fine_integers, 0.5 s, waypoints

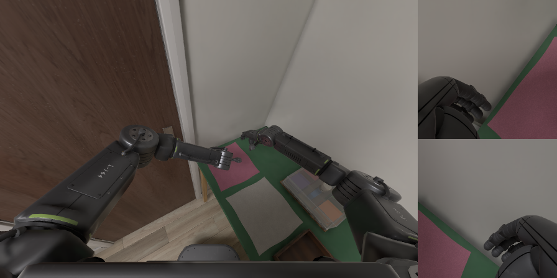R 610 -205 133, 8 1 -100, 91 40 8, 62, tips 13 2 104, 17 77 106, 4 77 105, -11 77 102, -23 75 91. L 531 -36 104, 8 5 -100, -97 -22 -9, 62, tips 12 -2 105, 18 -76 106, 3 -76 105, -11 -77 103, -24 -78 91. Base. Head 0 49. Camera 132 -2 719, 66 0 -75, 0 -100 0
61017,-20546,13324,16840,25738,791,6225,1268,174,10437,1743,7654,10555,358,7663,10546,-1081,7708,10195,-2271,7548,9147,53104,-3584,10357,-23825,19073,-383,6200,1225,-171,10485,1814,-7637,10566,306,-7624,10538,-1084,-7706,10259,-2359,-7794,9070,0,0,0,-12,8506

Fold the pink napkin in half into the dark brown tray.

60788,-21379,1133,17235,25884,-243,6227,1275,183,10440,1739,7671,10554,363,7697,10543,-1077,7676,10191,-2310,7781,9028,53228,-4134,1273,-24075,19808,351,6152,1230,-167,10485,1812,-7656,10564,310,-7643,10539,-1081,-7725,10258,-2347,-7801,9095,0,3,4,-16,8506
